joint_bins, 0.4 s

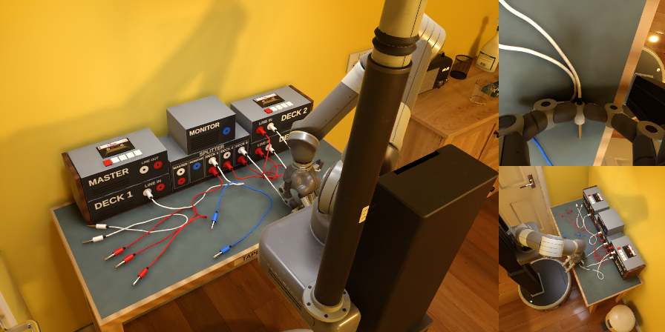R joints 67 50 43 136 -91 41 -154, 361 -152 7, -7 -1 -100, -99 -13 7, 7, tips 0 -19 157, 30 119 162, 0 12 159, -30 120 161. Torso joints 804. Camera -363 570 996, 63 -45 -63, -55 -83 4

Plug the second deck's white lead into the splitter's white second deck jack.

128 127 129 128 130 128 127 0 128 130 127 128 125 130 128 125 126 128 123 132 128
